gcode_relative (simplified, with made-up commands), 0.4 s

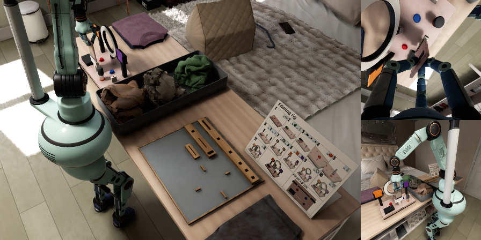R 337 315 1031, 6 -1 -100, -95 31 -6, 3, tips 0 -13 147, 6 5 145, -6 5 144. Base. Camera -570 -1036 2098, 53 42 -74, 62 -79 -1

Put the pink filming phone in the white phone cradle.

G91 G1 X0.2 Y0.3 Z-6.8 A0.0 B0.0 C0.0 S2.0
